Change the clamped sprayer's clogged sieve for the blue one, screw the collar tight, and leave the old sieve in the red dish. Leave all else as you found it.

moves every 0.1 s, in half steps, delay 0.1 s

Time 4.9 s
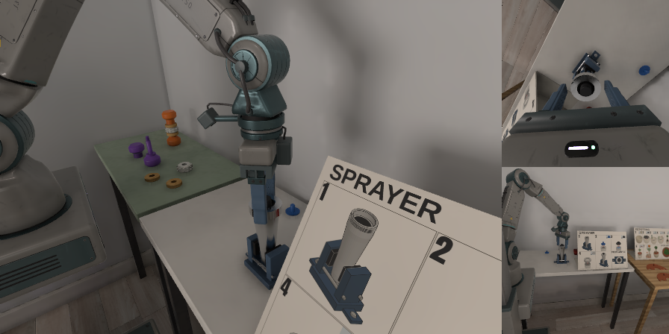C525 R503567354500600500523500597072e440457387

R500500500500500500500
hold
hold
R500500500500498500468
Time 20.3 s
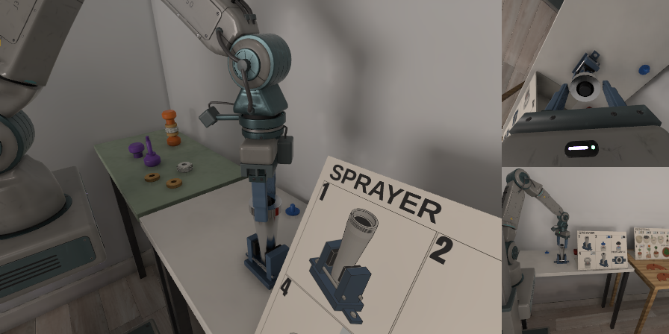C525 R503566354500600500523500597066e440456387

R500500500500450500500
R500500500500406500500
R500500500502380499500
R500500500503376500500
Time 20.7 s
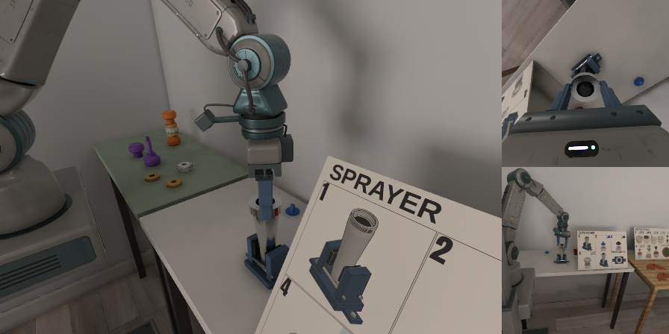C525 R503566354500600499470501595055e439455382

R500500500501376502500
R500500500501376502500
R500500500501376502500e494494455
R500500500501374502500
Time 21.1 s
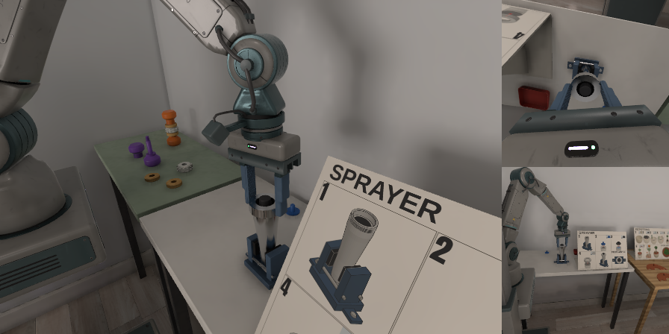C525 R503566354501600499413501549055e437453374

R500500500501374502500
R502500499501376502500
R502500499501376502500
R502500499501376502500
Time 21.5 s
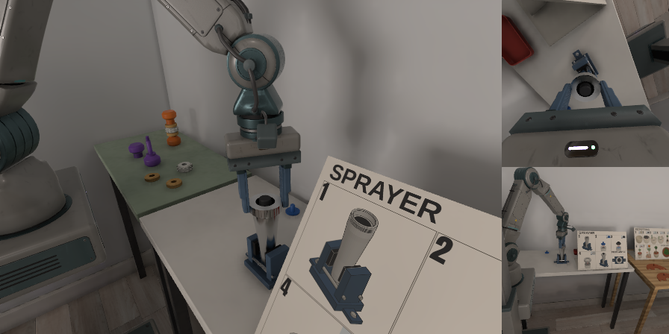C525 R503566354501600500411501455055e436452367

R502500499501376502500
R502500499500376500500
R502500499500376500500
R502500499500376500500
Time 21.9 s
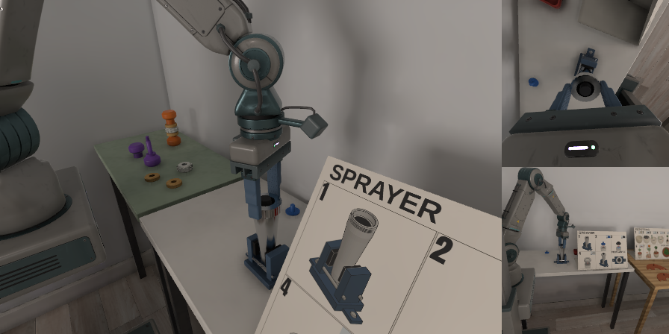C525 R503566354500600500466500406055e436452361

R502500499500376500500
R503500500500374500500
R503500500502374499500
R503500500502376499500
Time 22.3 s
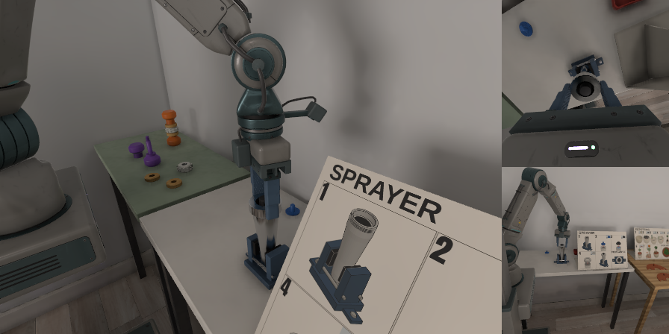C525 R503566354500600500550500414055e435453355

R503500500502376499500
R501500502502376499500e495506459
R501498502502376499500
R501498502502376499500
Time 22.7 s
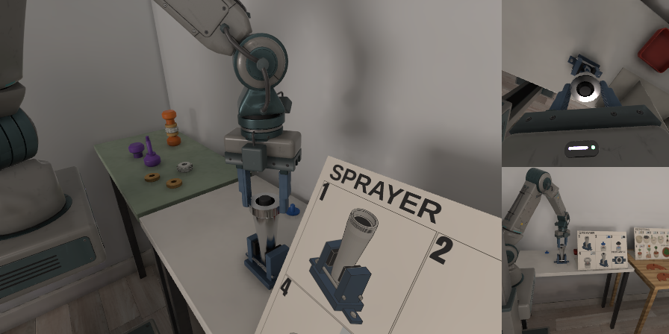C525 R503566354500600500598500482055e434454347

R501496502500374497500
R501496502502374499500
R501494502502376499500
R501494502502376499500
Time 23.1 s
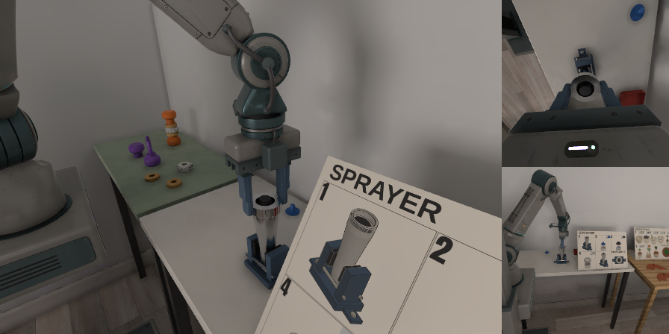C525 R503566354499600499569501572055e434456340

R500496500502376499500
R500500500502384499500
R500500500502424499500
R499498498
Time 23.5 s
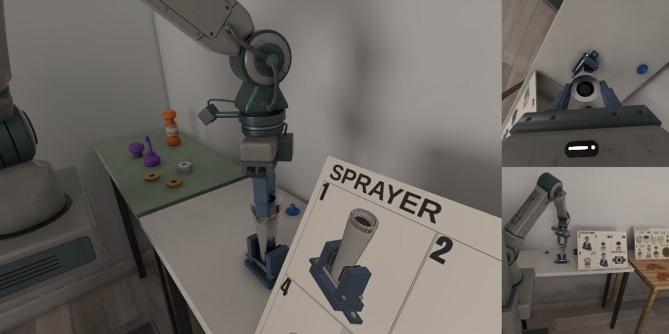C525 R503566354500600500502500600055e433459332

R499500498500494500500
hold
R500500500
R500490500500506500500
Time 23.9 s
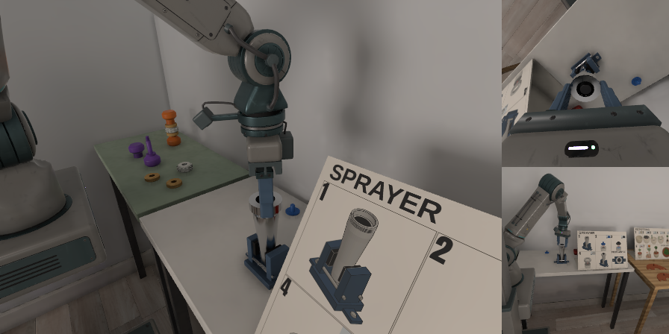C525 R503566354500600500499500600055e433459332

R500474500500514500500
R496456505500534500500
R492444516500560500500
R481452534498584501500e471464549
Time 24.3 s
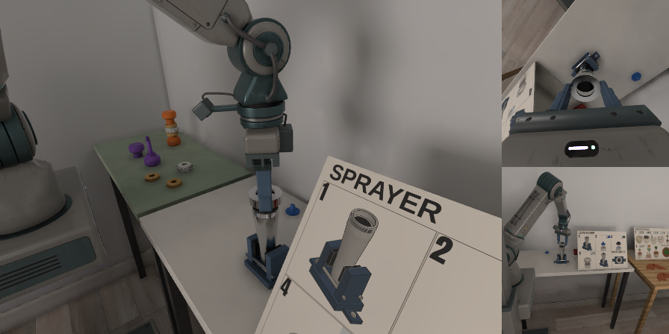C525 R503560354500600500515500599055e429454336

R469478555500596503500
R461510569501604502500
R461534571500608500500
R462552566498610501500
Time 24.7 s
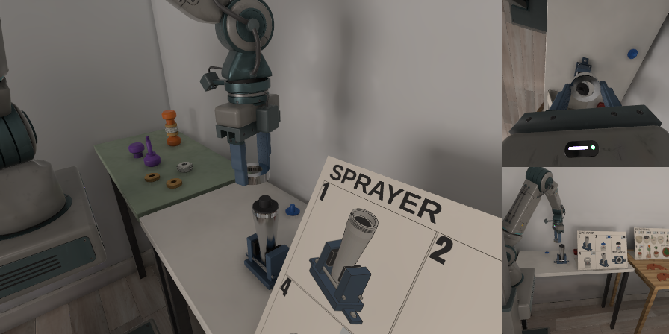C525 R496557365500600500574500567055e426449348

R465562561500612503500
R470570554501612502500
R473574547500612500500
R475580541500612500500
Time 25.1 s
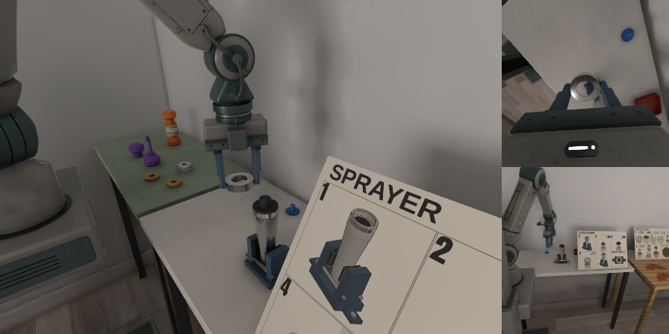C525 R490570377500600500600500496055e432450358

R479584535500614500500
R483586528501612502500
R488588521500612503500
R492582513498602501500
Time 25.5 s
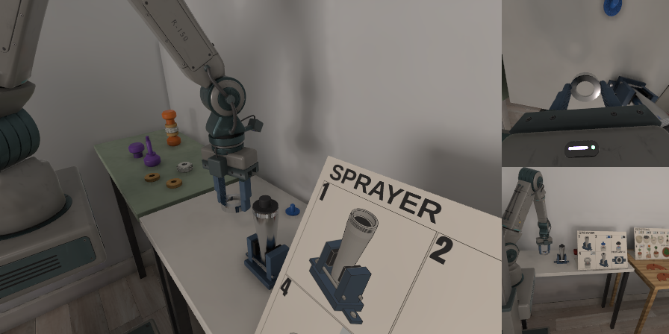C525 R486589384500600500561500421055e442456369

R495568506497584500500
R497548502499556498500
R499530498502530499500
R500516500
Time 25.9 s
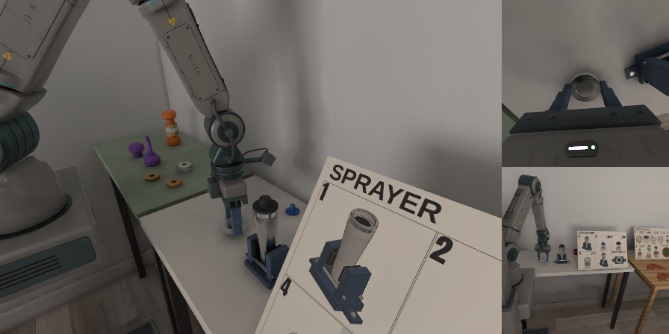C525 R485600385500600500522500402055e449462377

R500506500500502500500
hold
hold
hold
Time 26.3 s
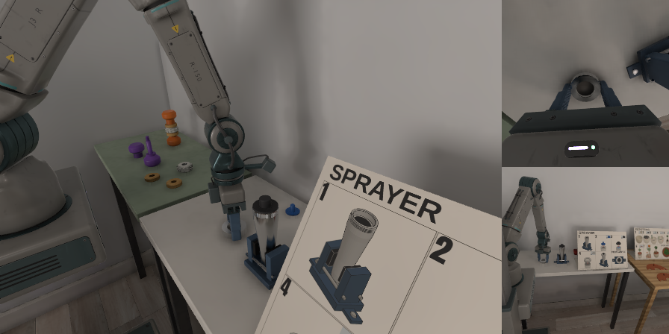C525 R485601385500600500521500402055e450463377

R500500500500500500515
hold
hold
hold
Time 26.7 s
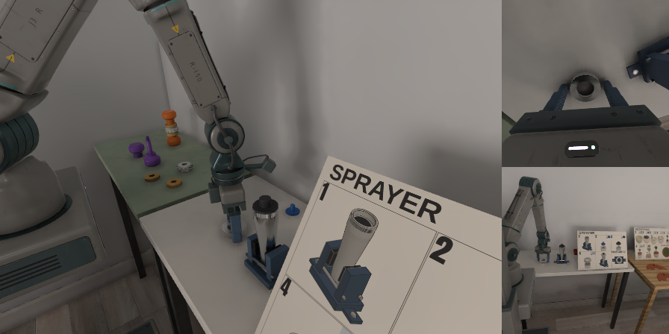C525 R485601385500600500521500402070e450463377

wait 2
R500470500500502500500
R502436496500506500500
R509402486500510500500
R515386474500514500468
